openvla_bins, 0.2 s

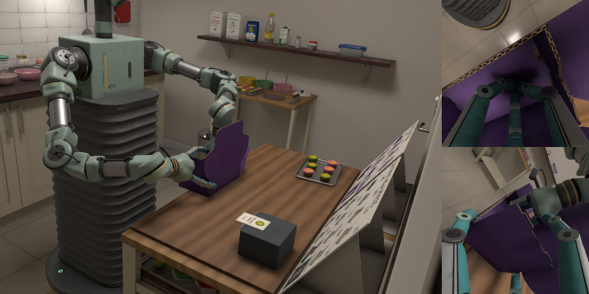R -75 70 1285, 48 5 88, 85 -26 -45, 132, tips 0 -80 147, 53 31 152, -70 41 146. L -13 98 1401, -8 93 36, 54 -26 80, 5, tips 0 10 146, 11 -2 146, -8 -6 146. Base. Camera 1454, 8 -93 -37

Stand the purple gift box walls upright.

127 125 126 129 128 127 200 128 126 128 133 131 127 124 130 127 128 128 128 128 128 128 27 128 129 128 128 126 128 128 128 128 128 128 128
